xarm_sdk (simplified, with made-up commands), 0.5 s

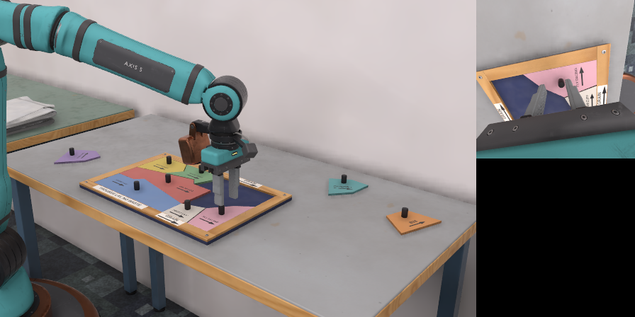R 269 -574 56, 0 0 -100, -98 18 0, 38. Camera -720 -1169 586, 81 46 -36, 50 -87 0
arm.set_servo_cartesian([268.9, -573.6, 56.0, -179.9, 0.1, -100.2])
arm.set_gripper_position(291)

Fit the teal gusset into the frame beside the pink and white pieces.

arm.set_servo_cartesian([380.8, -633.6, 66.8, -179.9, 0.1, -100.2])
